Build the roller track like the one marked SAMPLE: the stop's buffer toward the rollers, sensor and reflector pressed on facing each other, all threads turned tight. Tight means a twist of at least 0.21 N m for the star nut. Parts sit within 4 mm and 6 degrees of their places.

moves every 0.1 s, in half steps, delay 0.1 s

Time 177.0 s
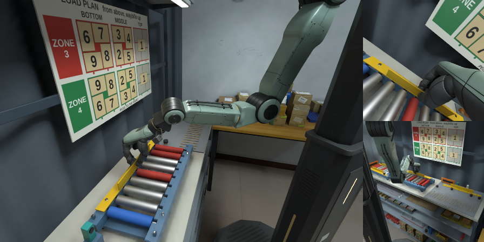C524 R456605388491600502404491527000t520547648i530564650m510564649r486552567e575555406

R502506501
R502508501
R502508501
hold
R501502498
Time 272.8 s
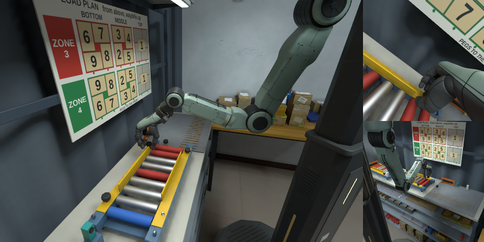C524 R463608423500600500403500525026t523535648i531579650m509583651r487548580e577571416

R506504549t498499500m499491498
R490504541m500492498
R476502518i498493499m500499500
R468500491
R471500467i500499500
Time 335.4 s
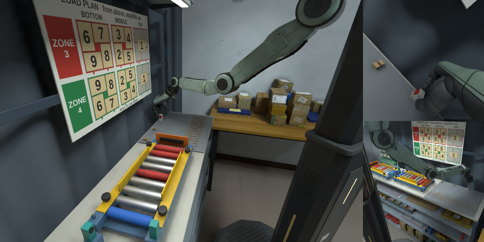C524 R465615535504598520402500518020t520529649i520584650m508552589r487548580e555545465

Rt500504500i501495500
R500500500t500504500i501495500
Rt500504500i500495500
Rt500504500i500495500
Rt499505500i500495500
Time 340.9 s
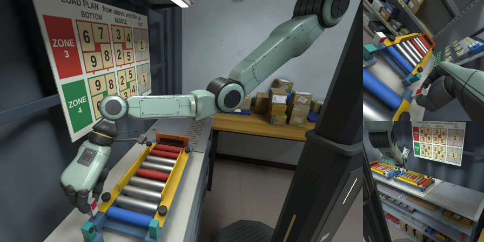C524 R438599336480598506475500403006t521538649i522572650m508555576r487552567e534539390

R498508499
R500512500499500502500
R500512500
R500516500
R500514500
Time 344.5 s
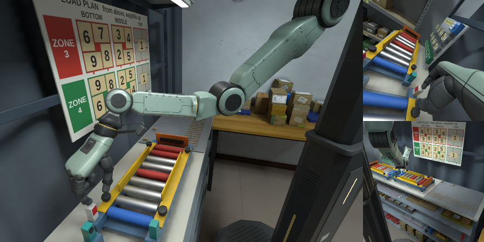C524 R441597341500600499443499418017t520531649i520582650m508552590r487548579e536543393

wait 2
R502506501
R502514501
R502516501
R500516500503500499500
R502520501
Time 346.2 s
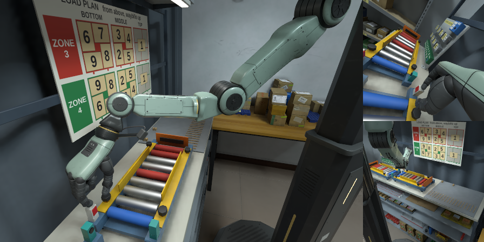C524 R441599340498600498443497418018t520530649i520580649m508552590r487548579e536543393

R513480506503510495500t500490500i498523500
R528464509502522497500t500489500i499519499
R543458514501528498500t500489500i501506499
R553460518501534498500t500489500i501502500
R555466519499538497500t500492500
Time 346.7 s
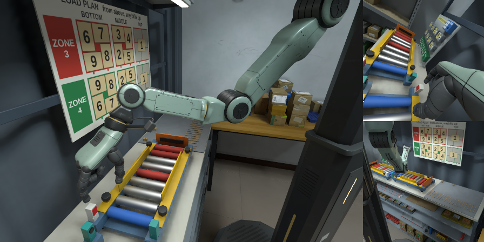C524 R448591343500600499430500429046t519513649i519605650m508552590r487548579e544550394

R558470521499544497500t500495500
R566474524499548497500
R572478525501550498500
R578478527500550500500
R577480529502548501500
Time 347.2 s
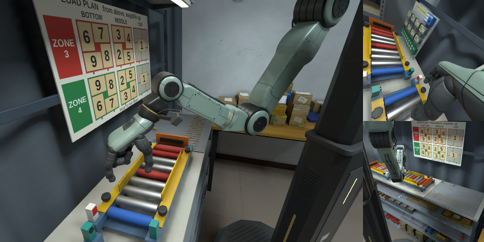C524 R465583349501600498406500465053t520507649i519606650m508552590r487548579e561562396

R572484528504544498500
R559486524504536498500
R543488518506526499500
R527494510504514498500
R511498505
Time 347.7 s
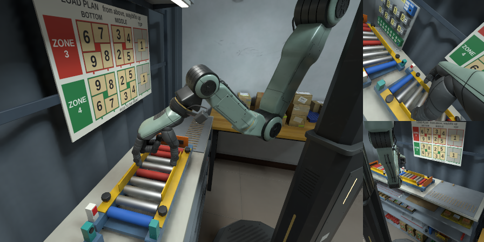C524 R481579355499600500400499498053t520507649i519606650m508552590r487548579e575568396

hold
R500500500
hold
hold
hold
hold
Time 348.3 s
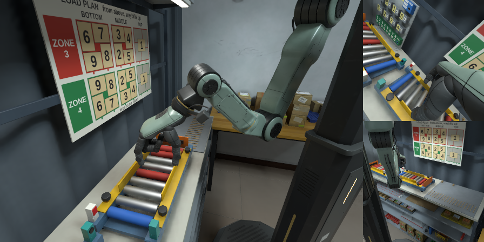C524 R482579356500600500400500499053t520507649i519606650m508552590r487548579e575568396

hold
hold
hold
hold
hold
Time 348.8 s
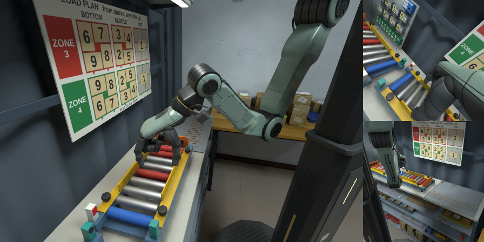C524 R482579356500600500400500499053t520507649i519606650m508552590r487548579e575568396

hold
hold
hold
hold
hold
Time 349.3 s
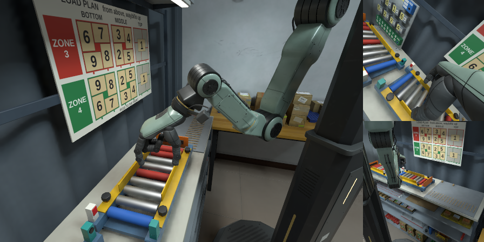C524 R482579356500600500400500499053t520507649i519606650m508552590r487548579e575568396

done
